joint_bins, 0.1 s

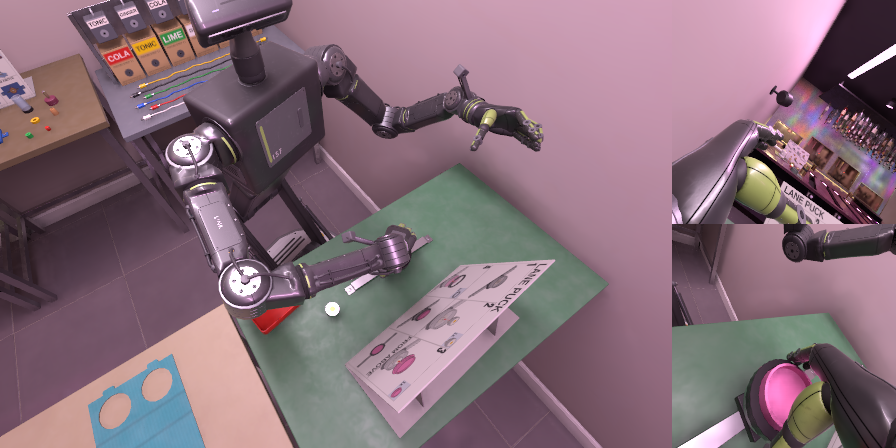R joints 82 27 -96 89 113 -57 -56, 434 -7 64, 0 -2 -100, -30 95 -2, 96, tips 15 -21 119, 21 113 121, 4 115 121, -13 115 117, -28 113 96. L joints 21 30 7 112 78 -36 41, 545 223 351, 40 -92 0, -85 -37 -38, 96, tips 15 12 123, 21 -106 124, 4 -106 125, -13 -107 122, -28 -104 102. Torso joints 461. Base. Camera 627 -401 870, -38 39 -83, 78 63 -6

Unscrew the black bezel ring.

134 132 119 141 107 147 171 255 128 128 128 128 128 128 128 128 128 128 128 128 128 128 128 128 128 128 128 128 128 128 255 128 128 128 128 128 128 128 128 128 128 128 128 128 128 128 128 128 128 128
